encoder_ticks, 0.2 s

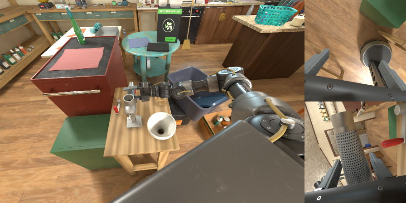R joints 65 51 -99 103 15 17 -23, 567 -123 161, 39 92 -4, -3 -4 -100, 62. L joints -9 134 16 117 -70 40 134, 384 461 354, 0 0 -100, 0 -100 0, 110. Torso joints 715. Base. Head -28 50. Camera 118 -38 608, 57 -31 -76, -48 -88 0
2785,2630,927,3219,2221,2237,1791,62,1947,3576,2231,3377,1256,2499,3576,110,715,0,0,2048,1725,2612

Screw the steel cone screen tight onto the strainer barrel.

2687,2597,965,3155,2367,2342,1778,62,1949,3576,2231,3377,1255,2500,3575,110,715,0,0,2048,1726,2612
